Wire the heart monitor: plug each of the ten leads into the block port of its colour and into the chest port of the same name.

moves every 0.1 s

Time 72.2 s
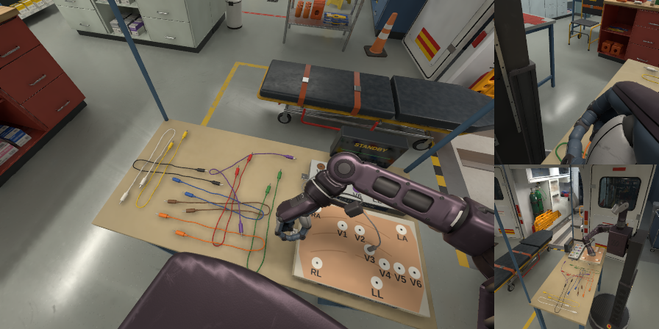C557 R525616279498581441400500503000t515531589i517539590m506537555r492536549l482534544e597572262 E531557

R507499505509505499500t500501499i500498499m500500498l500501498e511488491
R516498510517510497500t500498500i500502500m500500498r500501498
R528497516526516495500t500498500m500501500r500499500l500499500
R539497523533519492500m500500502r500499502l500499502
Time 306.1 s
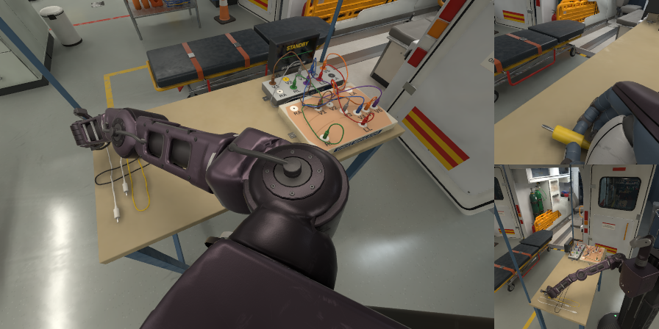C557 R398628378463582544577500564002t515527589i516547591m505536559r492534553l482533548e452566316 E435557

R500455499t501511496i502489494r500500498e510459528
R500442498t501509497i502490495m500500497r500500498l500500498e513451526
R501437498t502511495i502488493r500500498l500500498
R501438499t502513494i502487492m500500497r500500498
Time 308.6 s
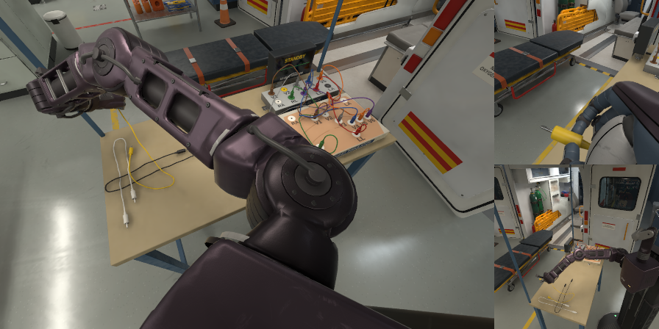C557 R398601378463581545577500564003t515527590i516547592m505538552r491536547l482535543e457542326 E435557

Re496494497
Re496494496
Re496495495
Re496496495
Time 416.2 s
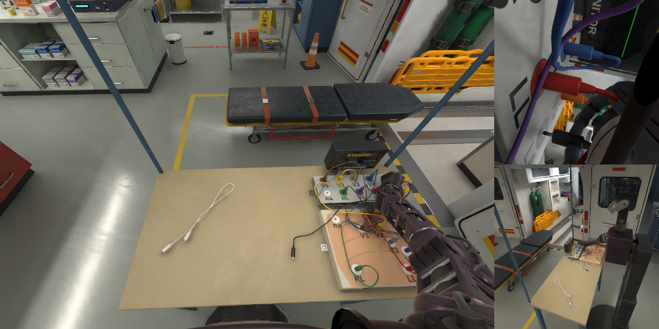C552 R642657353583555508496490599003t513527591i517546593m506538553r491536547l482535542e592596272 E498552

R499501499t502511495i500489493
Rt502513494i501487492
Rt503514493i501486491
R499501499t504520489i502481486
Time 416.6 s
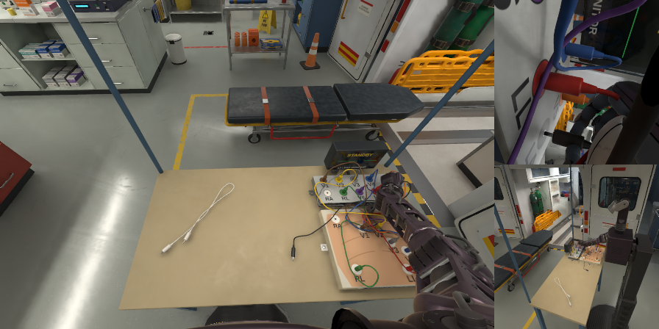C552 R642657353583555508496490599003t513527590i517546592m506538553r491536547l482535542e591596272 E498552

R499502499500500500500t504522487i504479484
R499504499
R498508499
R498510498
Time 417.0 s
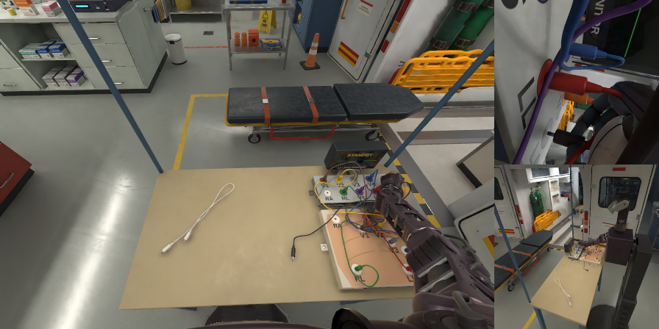C552 R642658353583555509496490599002t512527590i516546592m506538553r491536547l482535542e591597273 E498552

R498511498
R498510498
R498509498
hold
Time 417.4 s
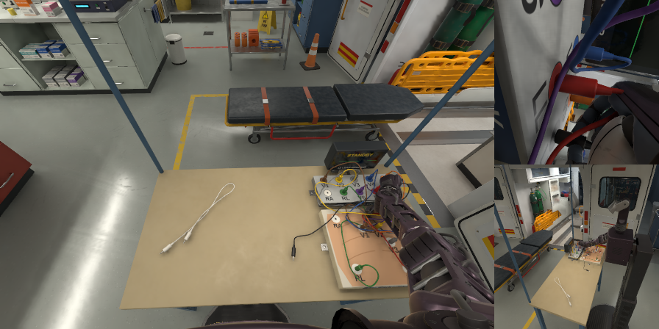C552 R642660353582556509496489599002t512528590i516546592m506538553r491536547l482535542e589598275 E498552

hold
hold
R498507498t506523485i505477481
R498508498t507525484i506476479
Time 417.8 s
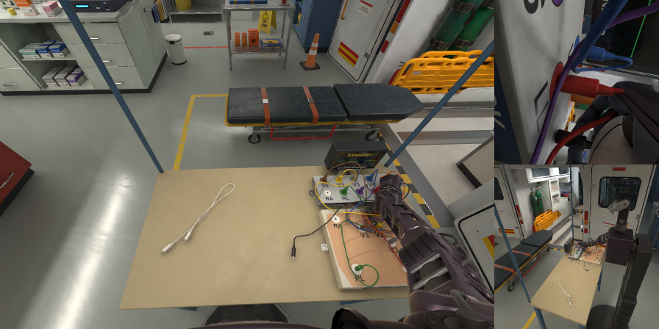C552 R642660353582556509497489599002t511528590i516546592m506538553r491536547l482535542e589598275 E498552

R498508498t507525483
hold
hold
R499503499498500506500t506519488i505480485
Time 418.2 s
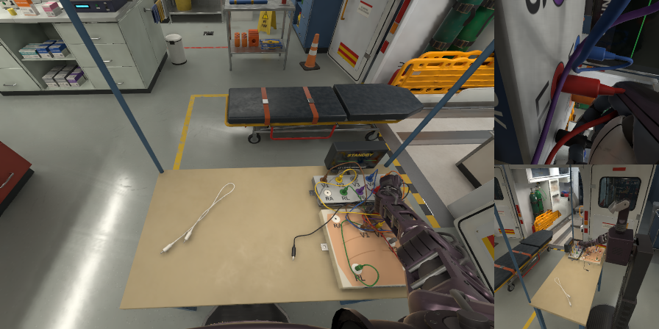C552 R643660353582557509497489599001t511529590i515547592m506538553r491536547l482535542e589598276 E498552

R500499499498500514500t502507497i502492496
R500498499498500519500t500499500i500501500
R499496499499500518500t499497500i499503500
R494485499500500512500t499495500i499504500
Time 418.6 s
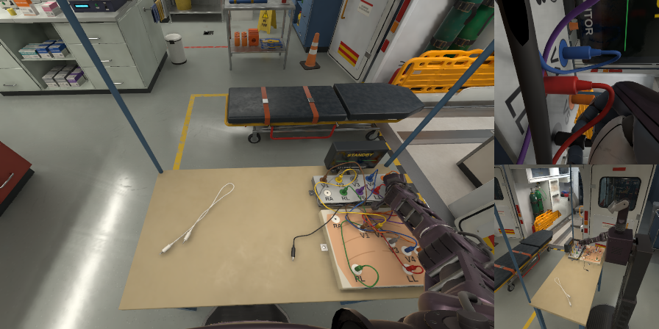C552 R641660352566574507499491600005t511526590i515550593m506538553r491536547l482535542e594593273 E498552

R488470498500498505500t500485501i497516498m500499504r500499504l500499503
R484453495498491502500t501486501i498515498m500500505
R484444492495483503500t503494500i499509499m500500505r500499506l501498505
R486450489493479505500t502501500m500500505l500499502
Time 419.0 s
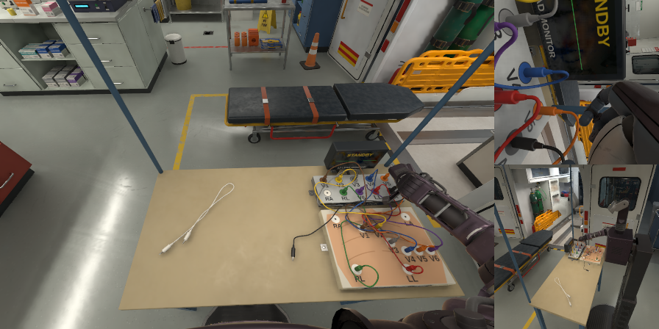C552 R636643351562578514485494599024t512514591i513564591m506537558r491534552l482534547e606581264 E498552

R486462489493478506500i500499500m500499504r500499504l500500501e525447487
R487472489493479506500t501502500m500499503l500500501
R488474489493479506500
R482480487492479507500m499500501
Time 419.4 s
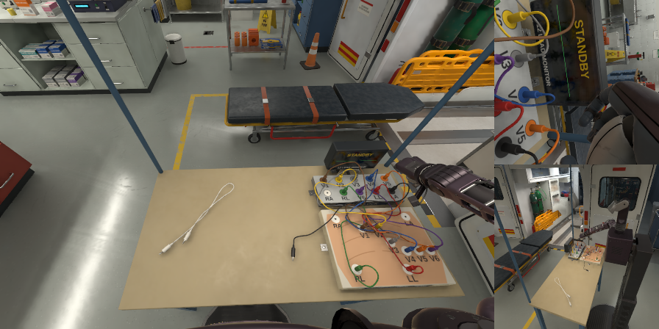C552 R630632347551584521459502591021t514516591i514563591m506536562r491534555l482533548e614563260 E498552

R474486484492479508500l500500501
R467491482491478509500m500500501l500500501
R462494481490476510500
R450496477487471513500l501500501
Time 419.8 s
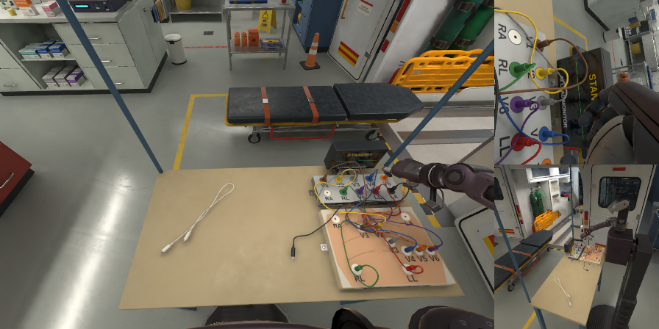C552 R618629340533592523433506574021t514517591i514563591m505536562r491534555l481533549e616556256 E498552

R438499472484466516500
R432502470482466517500
R431507470481470515500
R431513470480475513500e493512520
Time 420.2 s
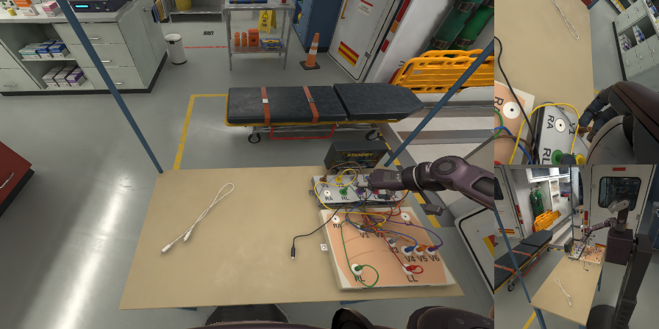C552 R592631328507599508408503539021t514516591i514563591m505536563r491534555l482533549e615558258 E498552

R431518470480480510500
R433521471480485508500
R433526470479488506500
R436528472479489505500
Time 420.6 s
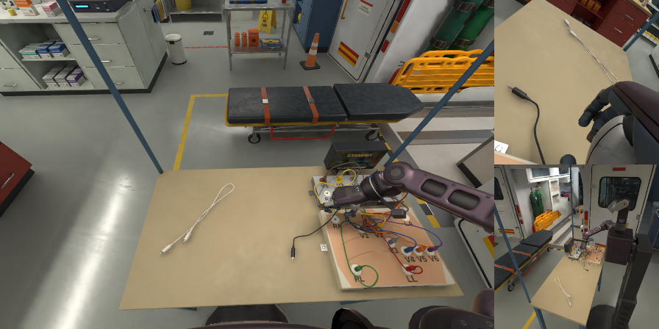C552 R566641315498598481402501519021t514516591i514563591m505536563r491534555l482533549e611565266 E498552

R439532474479490504500
R448537479479492504500e471534533
R457543482479494503500
R467546487481495502500
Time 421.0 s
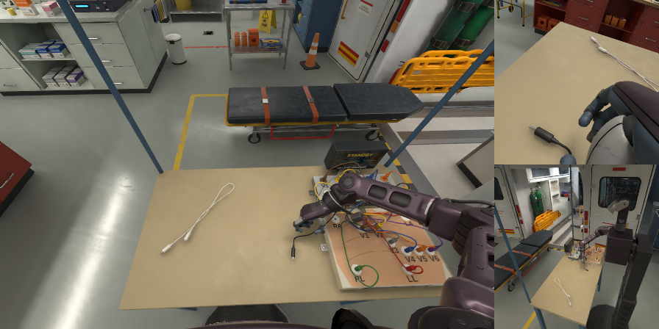C552 R547655306497589454400500508021t514516591i514563591m505536563r491534555l482533549e601578279 E498552

R476543490484496502500
R484533494488498501500
R490522496493499500500
R495510498497500500500
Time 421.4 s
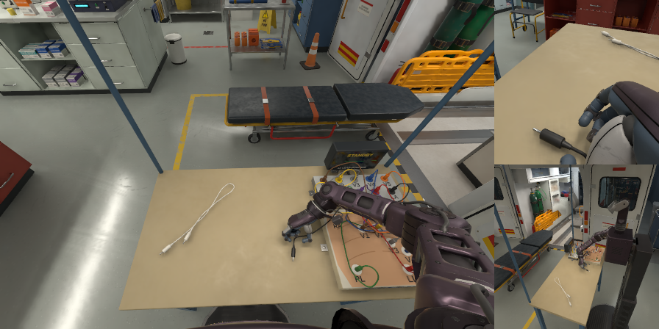C552 R542667304497581441400500505021t514516591i514563591m505536563r491534555l482533549e588590285 E498552

hold
hold
hold
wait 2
R500501500
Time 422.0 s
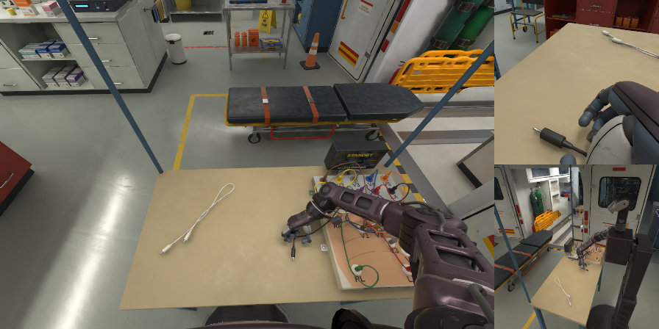C552 R541667304497581441400500505021t514516591i514563591m505536563r491534555l482533549e587591285 E498552

hold
hold
hold
R494506490500498500500t500505500i500495500
R490513482500496500500
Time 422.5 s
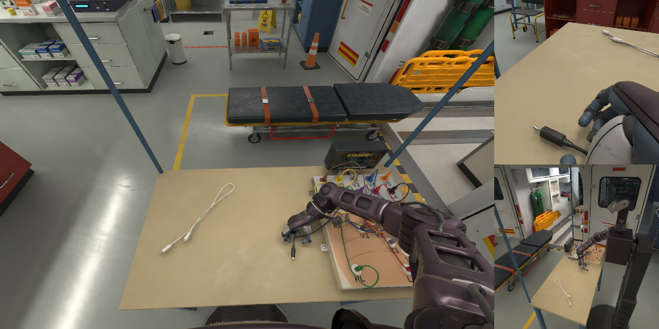C552 R541668303497581441400500505019t514517591i514562591m505536563r491534555l482533549e586591285 E498552

R490517482i500495500
R495515489i501495500
R498509496t500501500i500495500
Rt501502500i501495500
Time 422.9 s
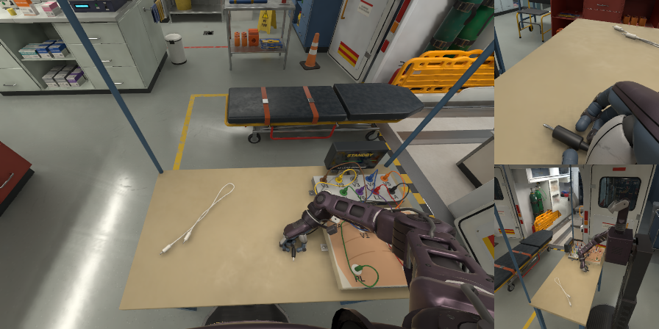C552 R539673299498581441400499502012t514522591i514555592m505536563r491534555l482533549e585595284 E498552

Rt500503500i500495500l500500501
R499502499500499499500t500504500i501495500
Rt500504500i501495500
Ri501495500l500500501
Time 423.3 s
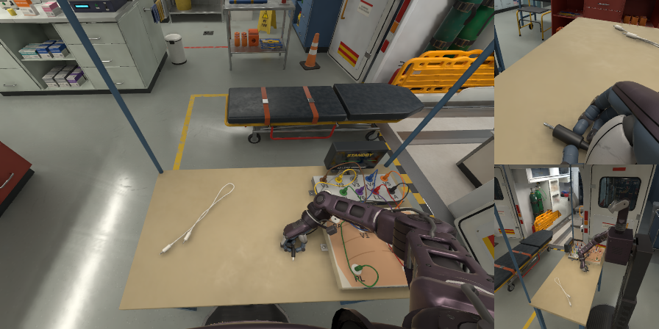C552 R539673299499582442400500501005t515525591i515549592m505536563r491534555l482533549e585594284 E498552

Rt499500500i500499500
R499496499t500504498i501495497m500500499
R499486499499501500500t501511495i502489494m500500497r500500498l500500498e510489501
R503472500506505498500t502515492i503486491
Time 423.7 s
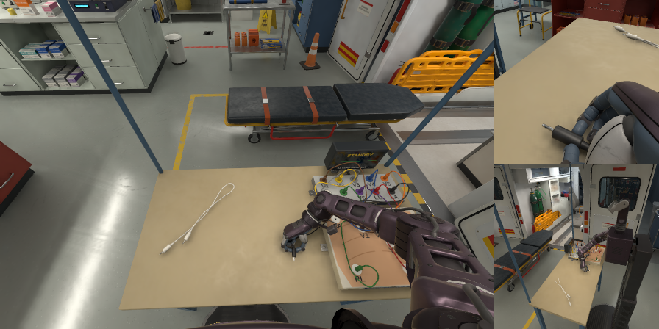C552 R539672298499581442400500502003t515526590i516547591m506536561r491534555l482533549e586593283 E498552

R509459502517512495500t501510496i502491495m500500497r500500497
R515450503527518492500t500508497i501493496m500500497l501500498
R517447504532522491500t501509497i501491495r500500498
R518448505533523490500t502512495i499489493m500500497r500500498l501501498
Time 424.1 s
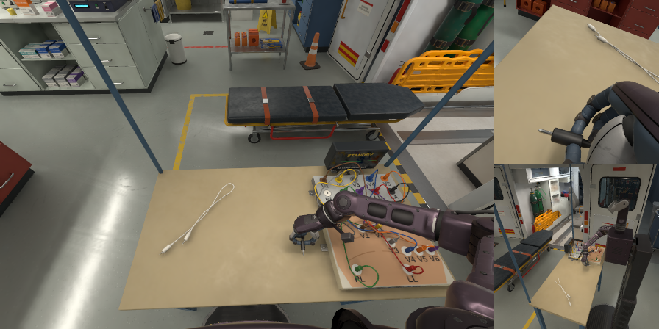C552 R544655301499595470403506523002t514527590i518547591m506536558r491533552l482533547e606575272 E498552

R518456508531521490500t503514494i501487492r500500498l500500498
R519464510528519489500t503515492i499486491m500500497r500500498l500500498
R528471516527519486500t504516491i501484489r500500498l500500498
R540475522527521482500r500501498
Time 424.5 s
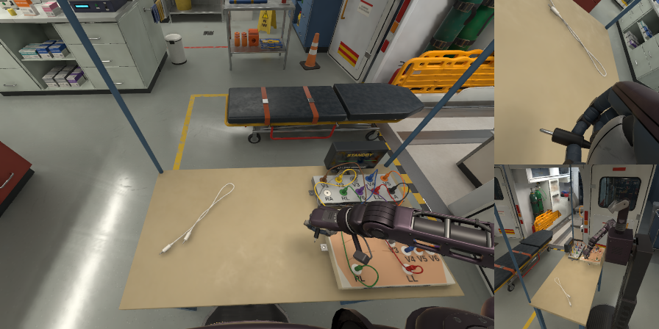C552 R554640306511599508414506551002t513527590i516546591m506536554r492533550l482533544e615562258 E498552

R551480529528523478500m500501499l500501499
R558484534529524475500m500501499r500501499
R562487535527523475500
R565490532524522476500
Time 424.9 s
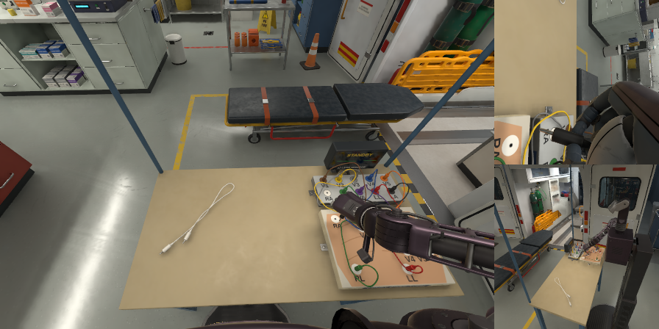C552 R576633319545583533435505576002t513527590i516546591m506537553r492534548l482534543e616558253 E498552

R570492525520519478500
R572495517515516481500r500501499l500501499
R576496509511512485500
R577498502507509488500
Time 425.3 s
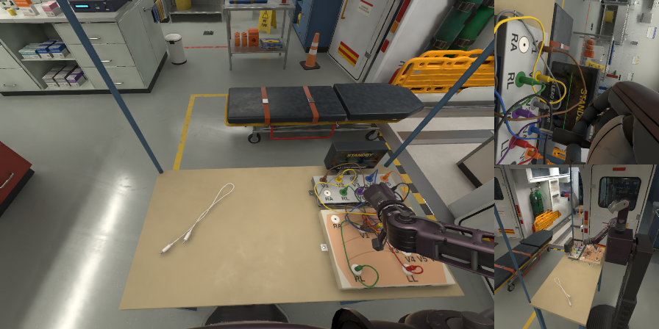C552 R604630326571561537454500589002t513527590i516546591m506537553r492535547l482535543e617557251 E498552

R574502498505507491500
R571508498504506493500
R560518500503504495500
R550530503503503497500
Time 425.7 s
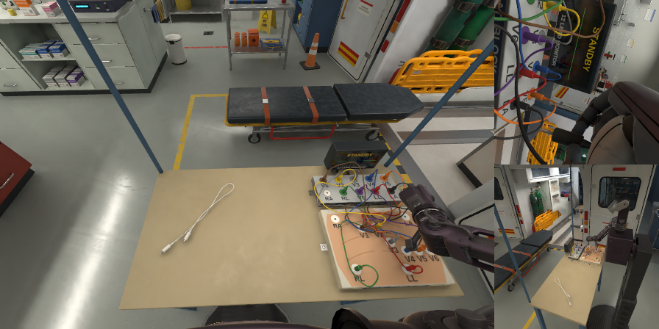C552 R632632326579551534461499592002t513527590i516546591m506537553r492535547l482535542e617556249 E498552

R534540504
R520544504502501500500
R509540502
R502531501
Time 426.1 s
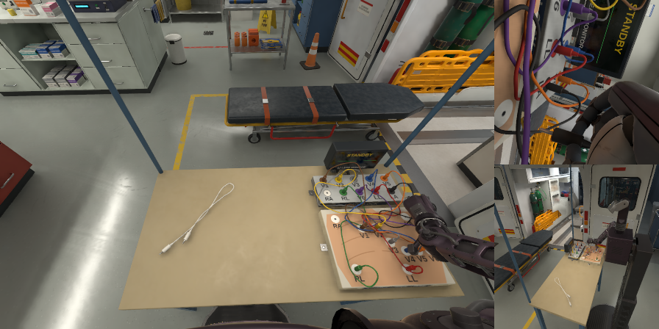C552 R642648327579550535462497592002t513527590i516546591m506537553r492535547l482535542e614569254 E498552

R499519500
R498509500t503515492i503485491r500501499
Rt502510496i501490495m500501499
Rt502508497i501492496
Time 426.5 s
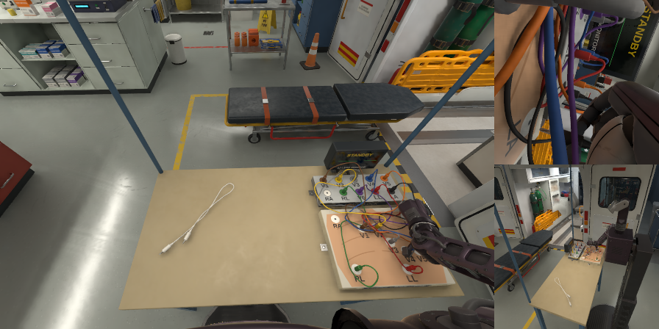C552 R643653327580550534462496592002t513527590i516546592m506537553r492536547l482535542e612574255 E498552

Ri500491495
hold
hold
R501502500506499508500
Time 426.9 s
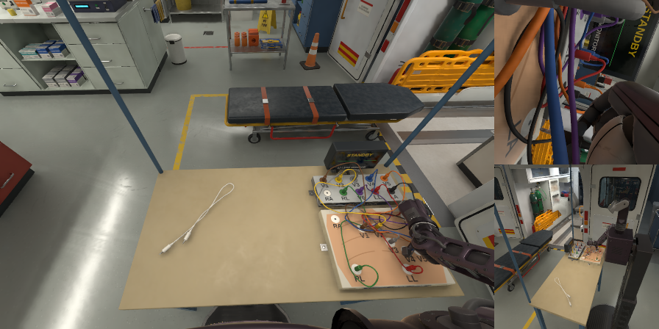C552 R643653327580550534462497593003t514527590i515547592m506538552r492536546l482535542e612574255 E498552

R502505500510498516500
R502505500508499514500
R500503500
R498500500501500501500
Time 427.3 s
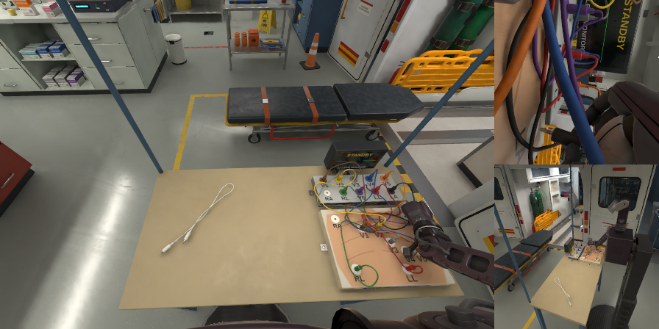C552 R643655328571558540463482591003t514527590i515547592m506538552r492536546l482535542e611576255 E498552

hold
hold
hold
R497497500496500495500
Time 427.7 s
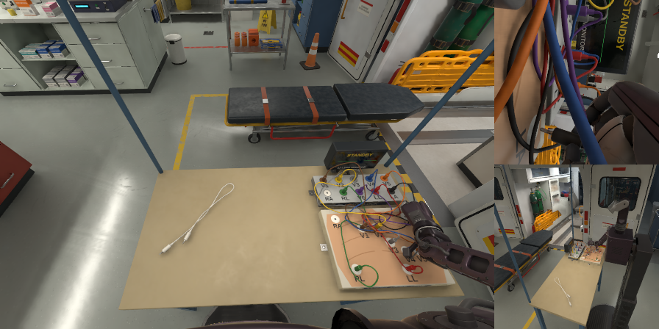C552 R643655328571558541462482591003t514527590i515547592m506538552r492536546l482535542e611576255 E498552

R495496500492501490500
R494499500491501490500
R496504500494500493500
R498508500
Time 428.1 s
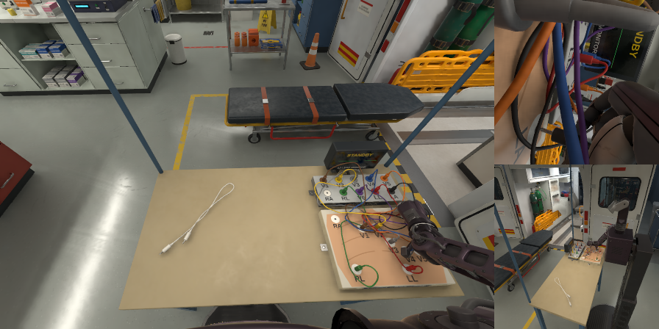C552 R642655327577553535462495592003t514527590i515547592m506538552r492536546l482535542e612575255 E498552

R499508500499500499500
hold
hold
Rt502510496i502490495
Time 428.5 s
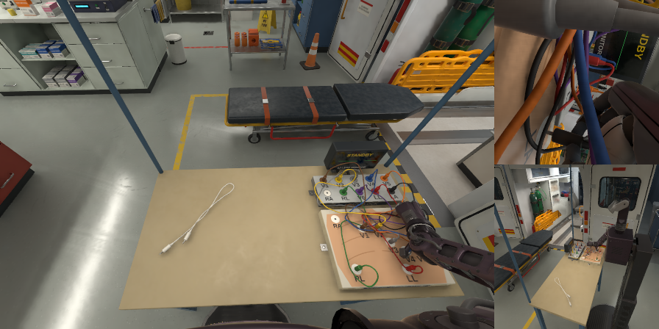C552 R642657327578553535462496592003t514527590i515547592m506538552r492536546l482535542e611577256 E498552

Rt502509496i502491495
hold
R499501500t502513494i502487492m500499501r499500501l500500501
R500503499499500502500t502516492i501484489
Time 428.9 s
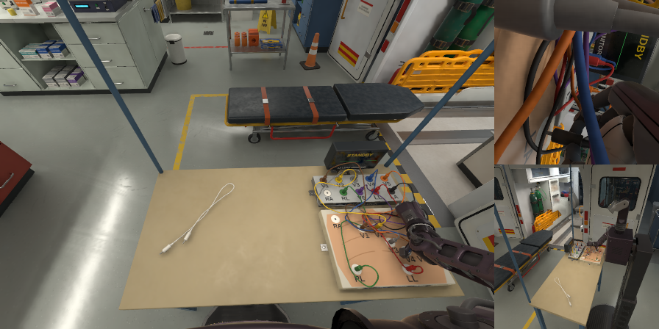C552 R642657328577553535462496592002t513527590i517547592m506538553r491536547l481535543e611577256 E498552

R500505499499500503500t503518490i502482487
R500508499t504520489i504481486
R499510499t504522487i504479484
R499510499r500500499
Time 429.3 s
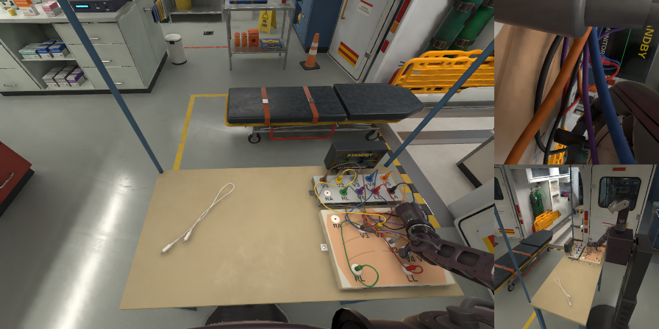C552 R643659328576555534462495592001t512528590i515547592m506537553r491536547l481535543e610578256 E498552

R499510498i505479484
hold
hold
hold
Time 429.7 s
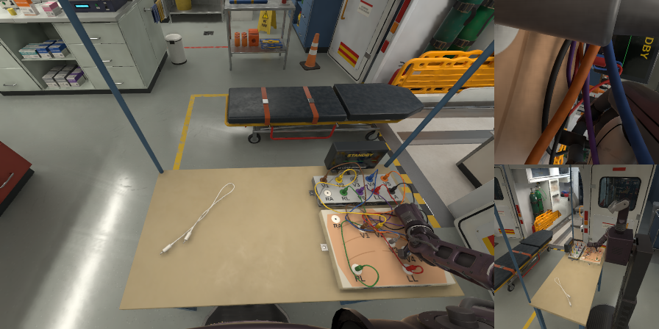C552 R643660328576555534462495592001t511528590i515547592m506537553r491536547l481535543e610580257 E498552

R499501500496499508500t505519489i504481486r500500501
R499498501493499515500t504509496i502493494m500499504r500499503l500500501
R499498501491499519500t503497500i499507498m500498506r501498507l501499503
R499497500492500518500t502491502i498512499m500499507r500499505l501498504
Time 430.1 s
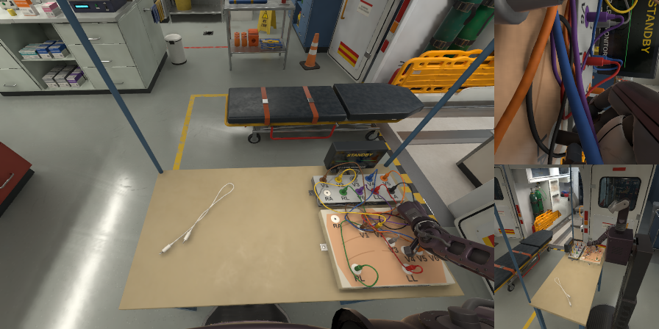C552 R642660327564571530462495592004t513527590i516550591m506536557r492534551l482535545e611575256 E498552

R495488498495500512500t501490502i498512500m500500505r500499504
R491477497498501505500t501493501m500501505r500500503
R487465497499505501500t500498499i500502500r500500504l500500501
R486458496499510500500t500501499r500500502l500500501
